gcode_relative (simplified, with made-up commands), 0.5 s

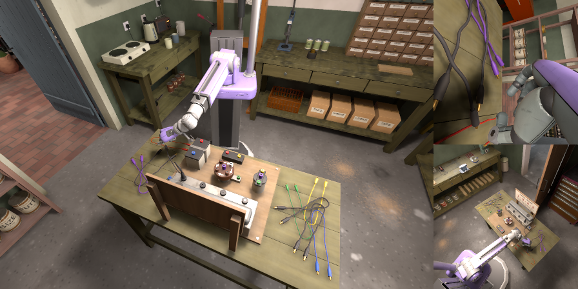R 526 -303 935, -40 -38 -84, 59 -80 8, 12, tips 18 26 104, 18 69 106, 6 36 87, -8 32 78, -18 32 70. Base. Camera 1309 93 1762, -69 -9 -72, -10 99 -2

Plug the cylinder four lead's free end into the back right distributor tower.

G91 G1 X-31.7 Y-27.3 Z-46.2 A6.6 B-2.1 C-16.2 S9.8
M100 (thumb) -0.5 1.4 -1.1
M100 (index) 0.3 -2.7 -0.6
M100 (middle) 0.3 0.5 -0.3
M100 (ring) -0.8 0.5 1.3
